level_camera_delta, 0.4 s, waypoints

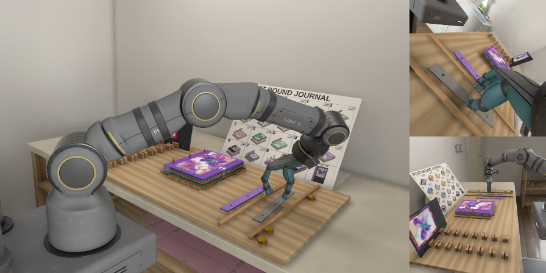R 202 372 802, 0 100 0, -82 0 57, 29, tips 12 19 105, 18 60 105, 4 60 105. Base. Camera 1254, 1 28 96, 100 -5 0

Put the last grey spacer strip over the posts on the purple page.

R501525501500500500501t500500500i500500500m500500500 B500500500
